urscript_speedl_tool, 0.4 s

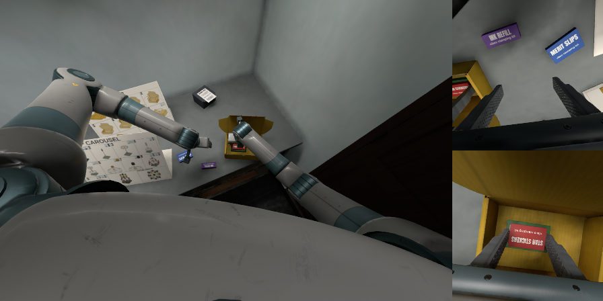R 77 837 451, 2 97 26, 100 0 -6, 74. L -140 756 409, 3 92 39, -100 0 7, 101. Base. Camera 875, 0 90 45, 100 0 0

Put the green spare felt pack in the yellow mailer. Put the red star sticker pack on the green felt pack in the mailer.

speedl(in_tool([0.018, -0.003, -0.106, 0.00, 0.08, -0.02]), a=5) # right
rq_move(78) # right
speedl(in_tool([0.004, 0.067, 0.011, -0.54, 0.01, -1.37]), a=5) # left
rq_move(119) # left
set_base([0.000, 0.000, 0.000])
